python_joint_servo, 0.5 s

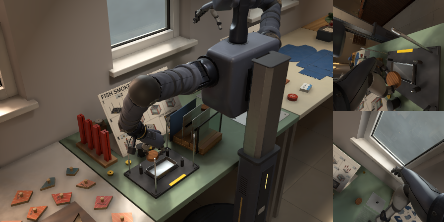R joints 115 56 -65 130 96 -101 67, 382 -181 466, 0 0 -100, 99 14 1, 96, tips 15 -26 114, 21 121 115, 4 121 116, -13 121 112, -29 118 92. L joints 46 119 -99 134 124 -47 -156, 150 354 108, 35 -19 -92, 62 78 8, 24, tips 14 -19 124, 16 -71 125, 6 -45 63, -10 -43 56, -22 -42 51. Torso joints 759. Base. Camera -812 1096 1062, 65 -55 -53, -65 -76 -1
right.servo_j([1.999, 0.986, -1.136, 2.276, 1.669, -1.758, 1.169])
right.gripper.move(0.096)
right.move_thumb(0.015, -0.026, 0.114)
right.move_index(0.021, 0.121, 0.115)
right.move_middle(0.004, 0.121, 0.116)
right.move_ring(-0.013, 0.121, 0.112)
right.move_little(-0.029, 0.118, 0.092)
left.servo_j([0.806, 2.080, -1.722, 2.335, 2.172, -0.824, -2.724])
left.gripper.move(0.024)
left.move_thumb(0.014, -0.019, 0.124)
left.move_index(0.016, -0.071, 0.125)
left.move_middle(0.006, -0.045, 0.063)
left.move_ring(-0.010, -0.043, 0.056)
left.move_little(-0.022, -0.042, 0.051)
torso.move(0.759)
base.move(0.000, 0.000, 0.000)

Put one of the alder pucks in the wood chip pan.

right.servo_j([1.998, 0.987, -1.135, 2.277, 1.669, -1.758, 1.169])
right.move_thumb(0.015, -0.027, 0.114)
right.move_middle(0.004, 0.122, 0.116)
right.move_ring(-0.013, 0.122, 0.113)
right.move_little(-0.028, 0.117, 0.093)
left.servo_j([0.743, 2.003, -1.820, 2.317, 2.045, -0.674, -2.686])
left.gripper.move(0.009)
left.move_thumb(0.015, -0.030, 0.122)
left.move_index(0.016, -0.063, 0.123)
left.move_middle(0.007, -0.044, 0.064)
